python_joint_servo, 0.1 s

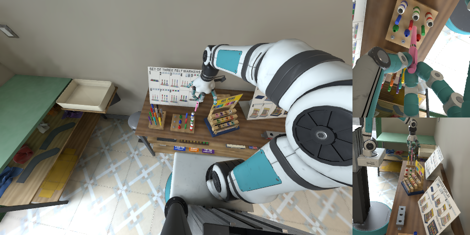R joints -14 -3 121 4 59 -136, 456 114 329, 4 7 -100, -84 54 0, 7, tips 0 -12 146, 89 -29 145, 7 9 146, -6 9 146, -91 -30 144. Torso joints 693. Base. Camera 8 194 844, 51 5 -86, 10 -99 0
arm.servo_j([-0.240, -0.052, 2.111, 0.072, 1.023, -2.370])
arm.gripper.move(0.007)
arm.move_thumb(0.000, -0.012, 0.146)
arm.move_index(0.089, -0.029, 0.145)
arm.move_middle(0.007, 0.009, 0.146)
arm.move_ring(-0.006, 0.009, 0.146)
arm.move_little(-0.091, -0.030, 0.144)
torso.move(0.693)
base.move(0.000, 0.000, 0.000)

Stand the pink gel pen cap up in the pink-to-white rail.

arm.servo_j([-0.110, -0.092, 2.072, 0.061, 1.105, -2.395])
arm.gripper.move(0.000)
arm.move_thumb(0.000, -0.003, 0.140)
arm.move_index(0.090, -0.029, 0.145)
arm.move_middle(0.002, 0.002, 0.141)
arm.move_ring(-0.001, 0.002, 0.142)
arm.move_little(-0.091, -0.030, 0.145)
